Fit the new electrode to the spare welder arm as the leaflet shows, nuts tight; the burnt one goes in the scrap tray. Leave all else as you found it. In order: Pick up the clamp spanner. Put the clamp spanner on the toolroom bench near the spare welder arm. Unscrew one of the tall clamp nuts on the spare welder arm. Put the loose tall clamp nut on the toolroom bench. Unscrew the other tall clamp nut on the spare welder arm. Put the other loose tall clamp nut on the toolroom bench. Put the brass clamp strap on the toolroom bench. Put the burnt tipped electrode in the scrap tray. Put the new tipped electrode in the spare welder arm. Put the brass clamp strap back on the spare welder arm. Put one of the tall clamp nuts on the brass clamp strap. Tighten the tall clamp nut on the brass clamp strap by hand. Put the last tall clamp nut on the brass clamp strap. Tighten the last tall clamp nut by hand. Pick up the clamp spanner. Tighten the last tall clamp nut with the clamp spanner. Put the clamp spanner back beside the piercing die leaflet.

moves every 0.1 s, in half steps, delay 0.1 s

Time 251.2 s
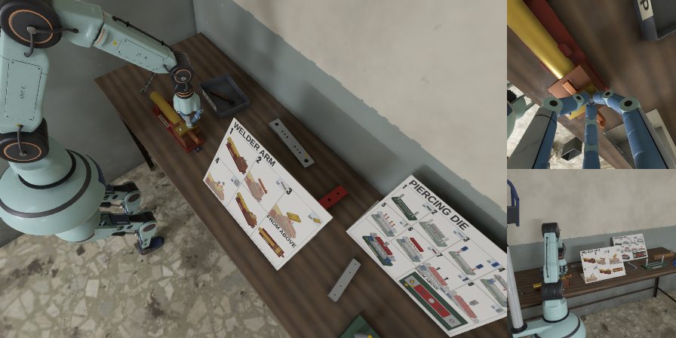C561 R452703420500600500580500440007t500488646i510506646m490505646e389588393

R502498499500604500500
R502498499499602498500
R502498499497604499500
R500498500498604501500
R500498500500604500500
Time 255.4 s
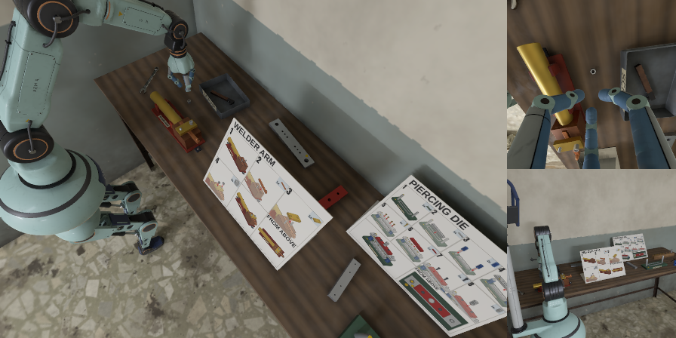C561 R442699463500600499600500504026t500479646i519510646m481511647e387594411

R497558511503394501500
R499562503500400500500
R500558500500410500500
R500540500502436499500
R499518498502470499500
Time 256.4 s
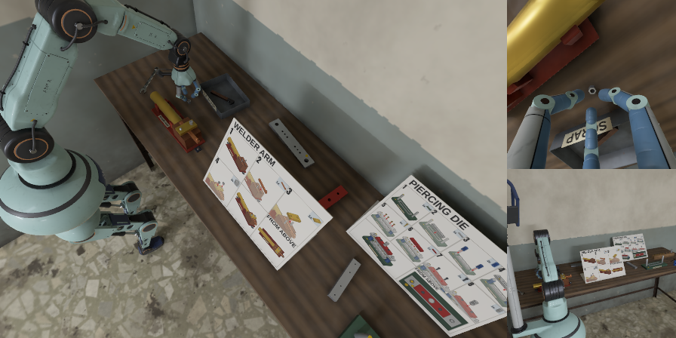C561 R442717466500600500544500590026t500479646i519510646m481511647e392602417

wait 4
R500502500
hold
hold
hold
R499520503500494500500
R499538503500490500500
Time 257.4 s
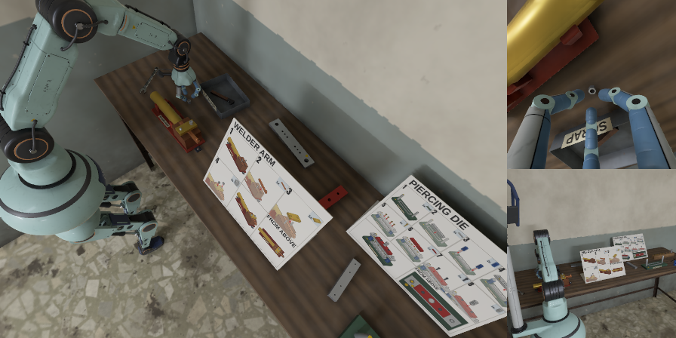C561 R441718466500600500543500590026t500479646i519510646m481511647e393602417

R499540503
R501530502500498500500
R500518500
R500506500
hold
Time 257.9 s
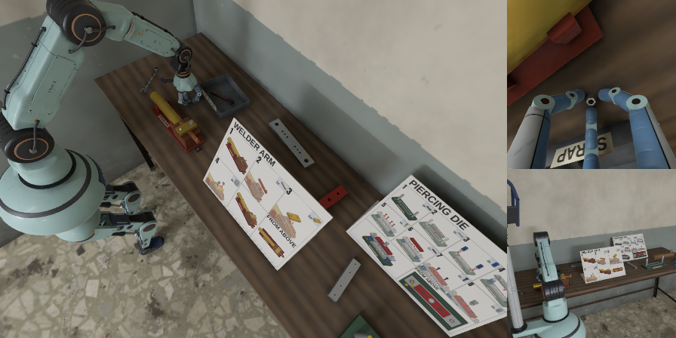C561 R441725466500600500540500592026t500479646i519510646m481511647e395606420

hold
Rt500504500i496498500m504498500
hold
Rt500504500m505497500
Rt500504500i496498500m505497500
Rt500504500i496498500m505497500
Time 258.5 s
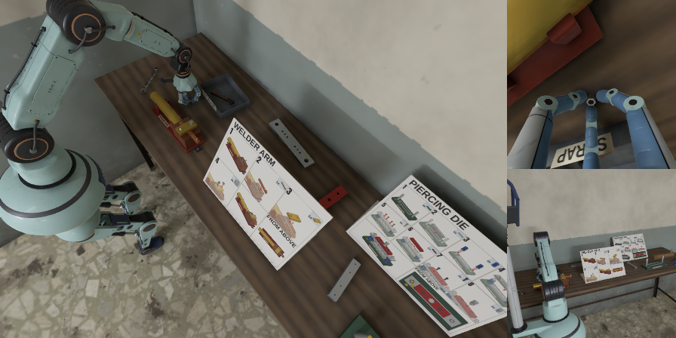C561 R441725466500600500540500592018t500483646i515508646m485508647e395606420

Rt500504501m505497500
Rt500504500i496498500m505497499
Rt500499500i498499500m501500499
Rt500503498i495497498m505497497
Rt500507496i491495494m510494494
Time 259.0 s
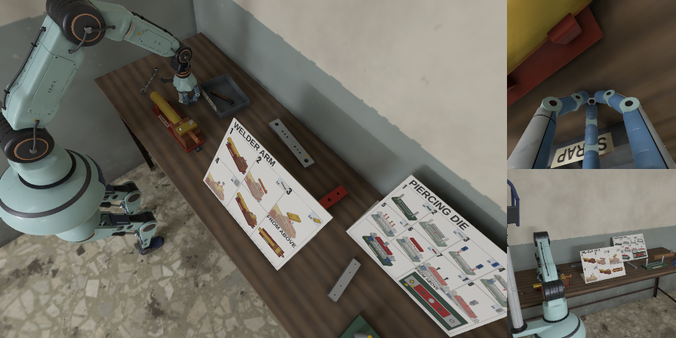C561 R441725466500600500540500592010t500486647i512507647m489506647e395606420

R500496500t500509496i490494494m511494494
R500470500500496500500t500507497i492496496m509495496
R500440500500490500500i493496496
R500416500500480500500t500506497
R501404496500470500500m508495495
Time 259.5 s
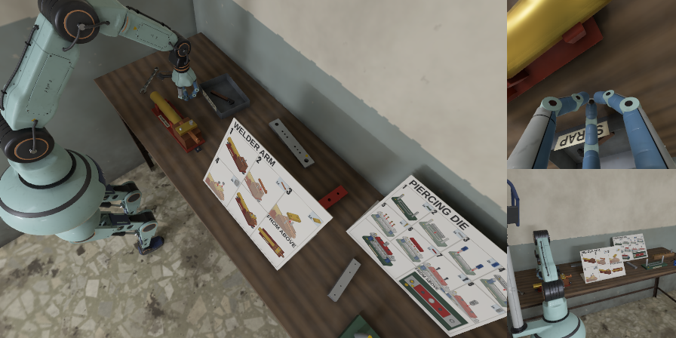C561 R441714466500600500532500595008t500488646i511506646m490506647e391600416

R501404478500450500500
R502418455501432502500t500507497i490495495m510494494
R503446427499416503500t500509496i489494494m511494494
R503474406498402501500m512493493
R503492400500400500500
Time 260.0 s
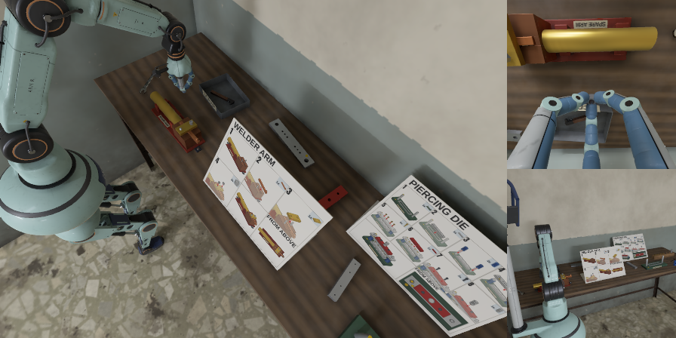C561 R442696452500600500467500594008t500488646i511506646m490506646e384589404

R503498396500398500500
R503502396500398500500
R503502396498398501500
R502502398498400501500
R501504403500404500500
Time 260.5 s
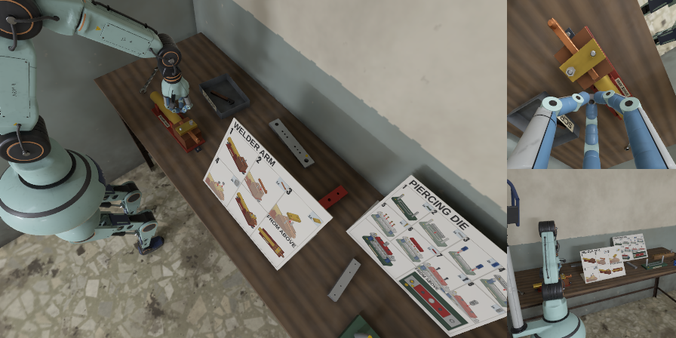C561 R443696423500600501404500529008t500488646i511506646m490506646e380582392

R501514426500426500500
R500522456497454499500
R501518483497478499500
R501506496t500507497i491495495m509494495
Rt500506497i492496496m507495496
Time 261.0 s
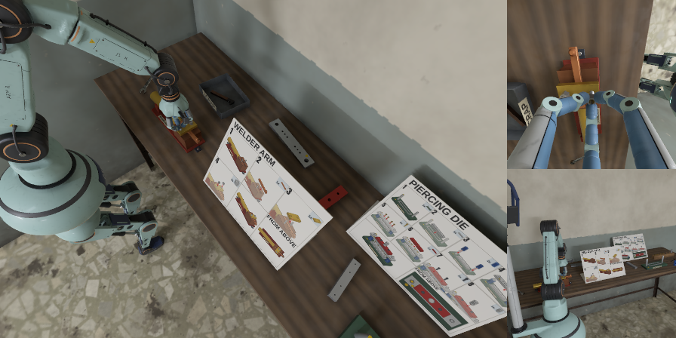C561 R443699412500600500401500490008t500488646i511506646m490506646e380582388

hold
hold
hold
hold
R500502500
R501506502
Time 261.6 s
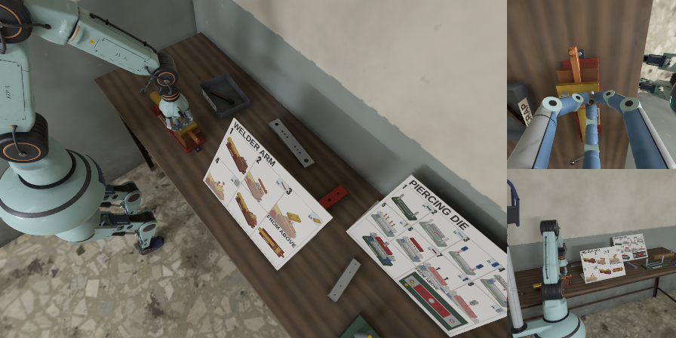C561 R443699412501600500401501490008t500488646i511506646m490506647e380582389

R501510502
R501510502
R500510500
R500510500
R500508500
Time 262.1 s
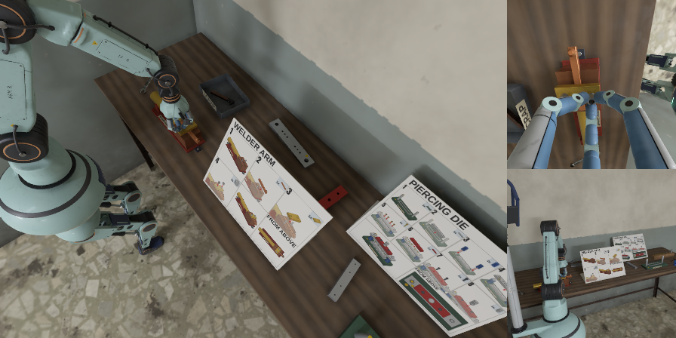C561 R443702412500600500401500490008t500488646i511507646m490506646e381582389

R500500500
Rt500507497i491494495m509494495
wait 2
Rm509495495
hold
Rt500506497i492495496m508495496
R501500502500528500500
R501502502500570500500
R501502502500598500500m507495496
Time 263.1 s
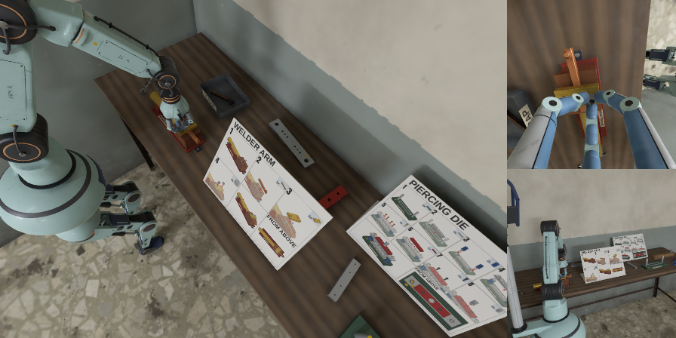C561 R443702412501600500401501514008t500488646i512506646m491506646e381582389

R500502500500606500500t500507496i490495494m508494495
R500502500500606500500t500508496i488495494m509493495
R500502500498606501500t500509495i487494493m510493494
R500502500498606501500
R501502502500606500500i488494494
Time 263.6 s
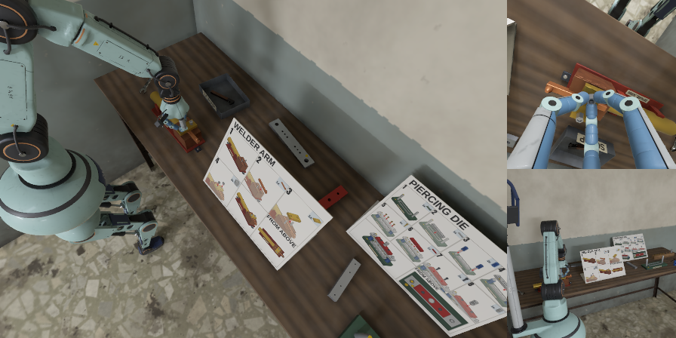C561 R443702412500600500449501586008t500488646i511505646m491506646e381583389

R501502502500606500500m510493494
R500502500500606500500
R500502500500608500500
R498502501500608500500
R499502503500606500500
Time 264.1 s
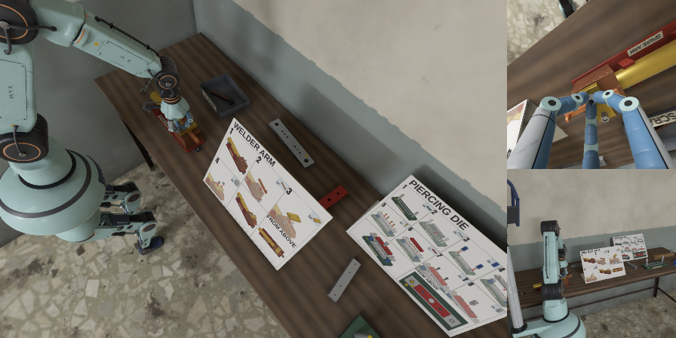C561 R443702412500600500554500584008t500487646i511505646m490505646e381583389

R499502503500604500500
R499502503500604500500
R499502503500606500500i490495494
R501502502500608500500
R501502502500608500500
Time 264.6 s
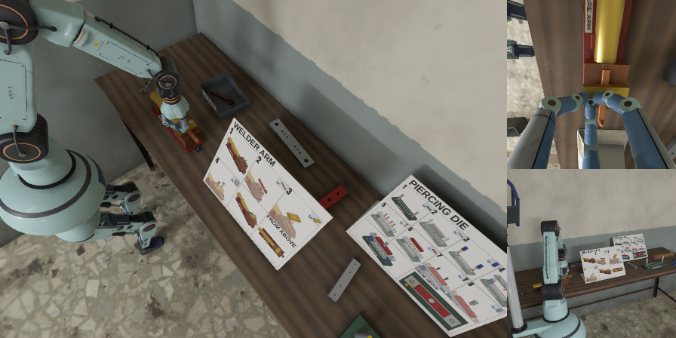C561 R443702412500600500600500502008t500487646i510506646m489505647e382583389

R499502503500606500500
R499502503500606500500
R501502502500606500500
R501502502500608500500
R501500502500606500500
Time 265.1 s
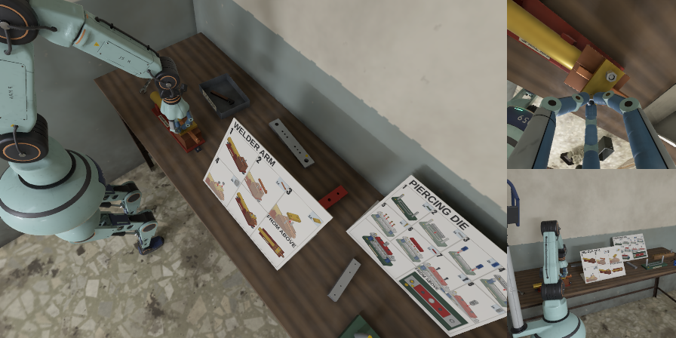C561 R443703412500600500564500423008t500488645i510506646m489505647e382583389

R501502502500606500500
R501502504500606500500i490493494m512493493
R501502502500606500500
R501502502500608500500
R501500502498606501500
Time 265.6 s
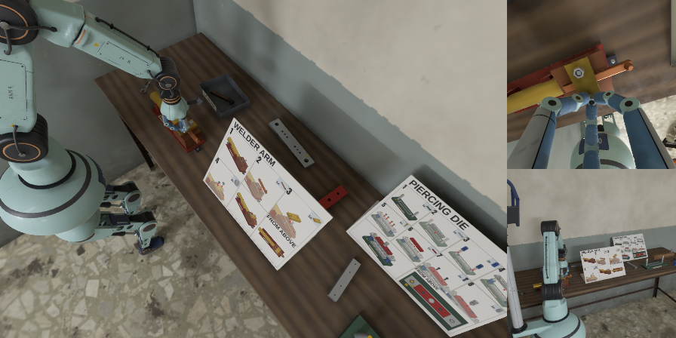C561 R443703412500600501461500408008t500488645i511506646m490506646e382583389

R501500502498580501500
R501502502499536498500
R501500502499508498500
hold
Rt500508497
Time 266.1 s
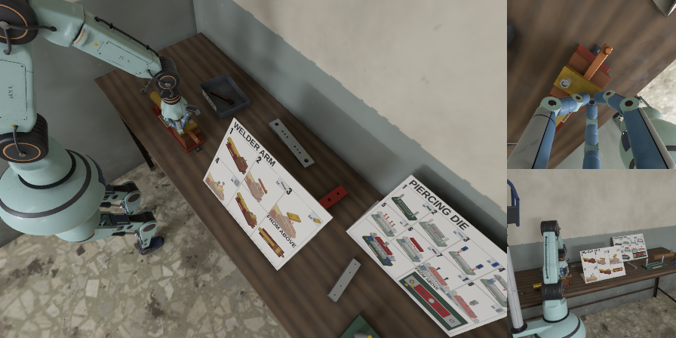C561 R443703412500600500431500428008t500488645i511506646m490506646e382583389

Rt500504498i495497497m505496497
Rt500499500i501500500m499500500
Rt500497500i502501500m498501500
Rt500496500i503502500m497502500
hold
Rt500499500m498501500
Rt500499500m497501500
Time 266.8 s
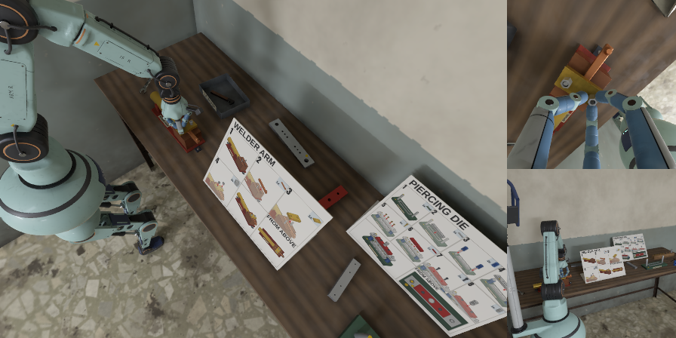C561 R443703413500600500431500427015t500484646i514508646m487508646e382583389

Rt500498500
R500500500500470500500t500498501i501500500
R500500500501422502500
R500500500501394502500
R500502500502386499500
R500500500502384499500i500501500
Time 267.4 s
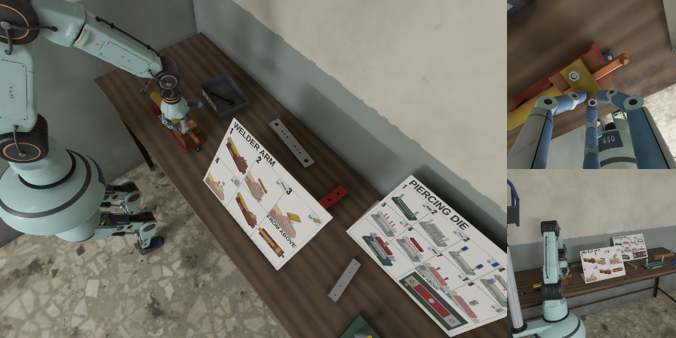C561 R443703413500600500483500401020t500482647i516509646m485509646e382583390

R500500500500384500500
R500500500500384500500
R500500500501382502500
R500500500501384502500
R500500500503384501500
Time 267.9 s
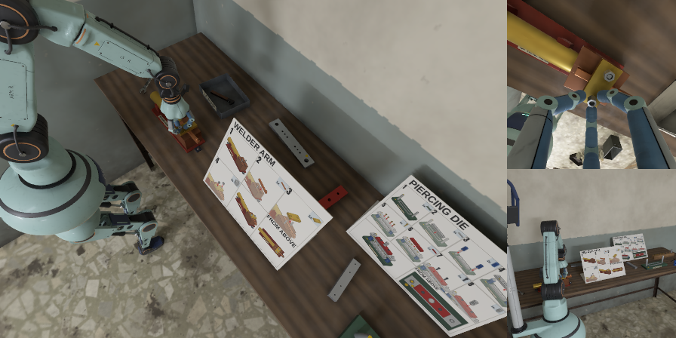C561 R443703413500600500580500440020t500482647i516509646m484509646e382583390

R500500500502384499500
R500500500500382500500
R500500500500384500500
R500500500500384500500
R500500500500386500500
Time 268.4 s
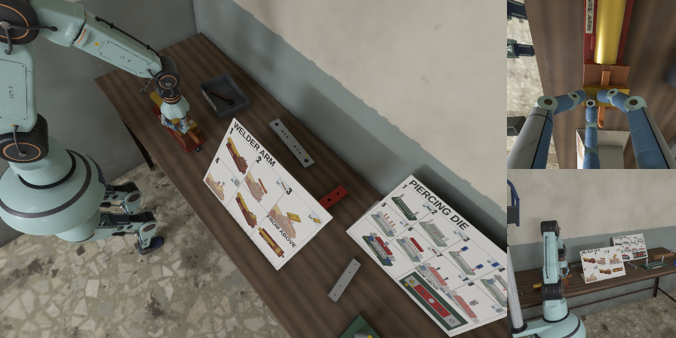C561 R443703413500600500594500534020t500482647i516509646m484509646e382583390

R500500500501384502500
R500500500501382502500
R500500500500384500500
R500500500500384500500
R500500500500384500500
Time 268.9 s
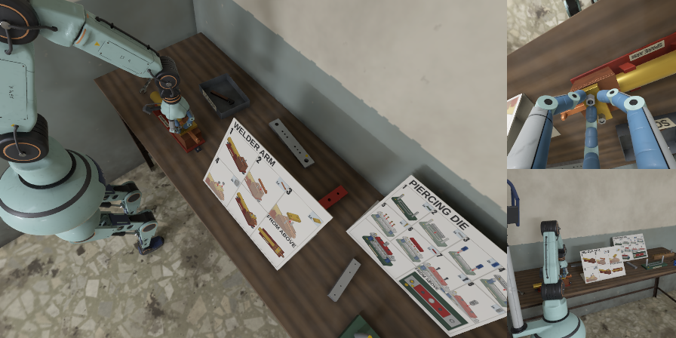C561 R443703413500600500514500599020t500482647i516509646m484509646e382583390

R500500500502384499500
R500500500502382499500
R500500500500384500500
R500500500500384500500
R500500500500414500500
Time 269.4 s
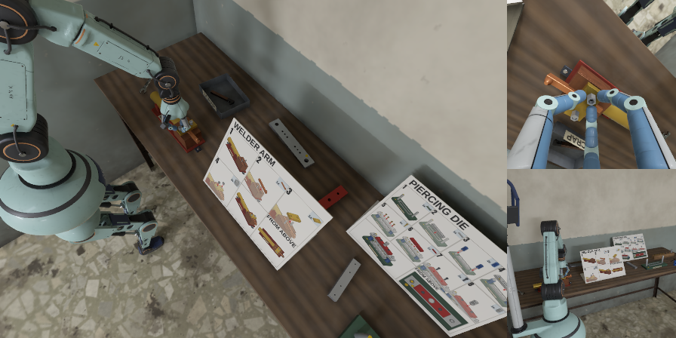C561 R443703413500600500413500550020t500482647i516509646m484509646e382583389

R500500500500460500500
R500500500
hold
Rt500501500i500499500m501500500
R500500500500500500500t500505500i497498500m504498500
Rt500505500
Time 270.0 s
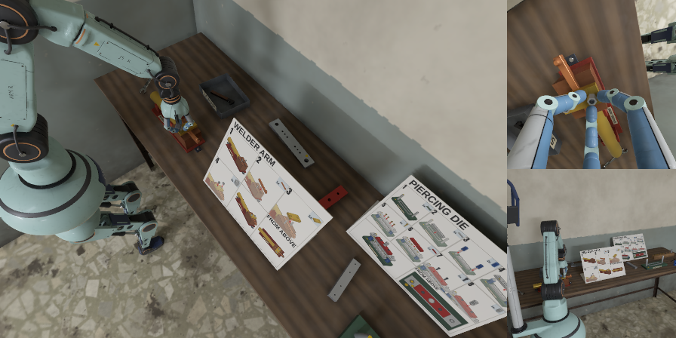C561 R443703413500600500403500523018t500483647i515509646m485509647e382583389

Rt500505500i496498500m504497500
Rt500505500i496498500m504497500
Rt500500499i501500500m504497500
Rt500500499i501500500m505498500
Rt500505498i496497498m503498498
Rt500509497i490495496m507496496
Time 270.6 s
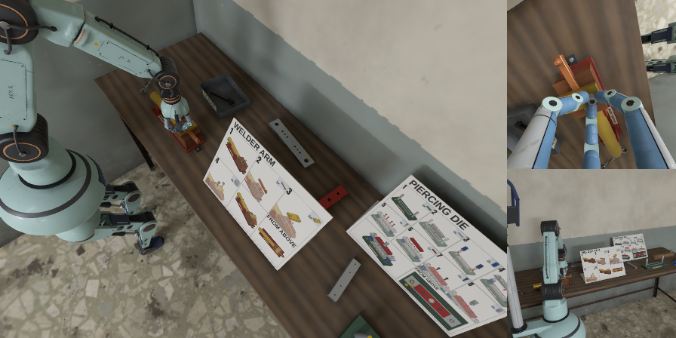C561 R443703413500600500403500523010t500487647i514508647m490505647e382583389

Rt500510496i489494495m508495494
Ri491495495
R500500500500530500500
R500500500500578500500i492494495
R500500500500608500500
R498500501500616500500t500509496i490494495m509494495
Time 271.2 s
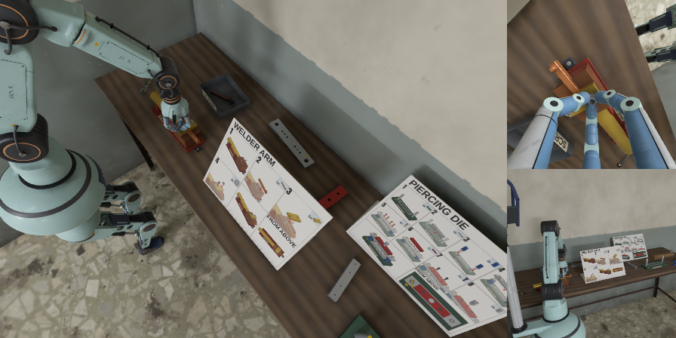C561 R443703412500600500418500557008t500488647i512507646m491505646e382583389

R498500501498618501500t500510495i489494494m510493494
R498500501498616501500t500511495i488493494m511493493
R498500501500616500500
R498500501500616500500
R499500503500616500500
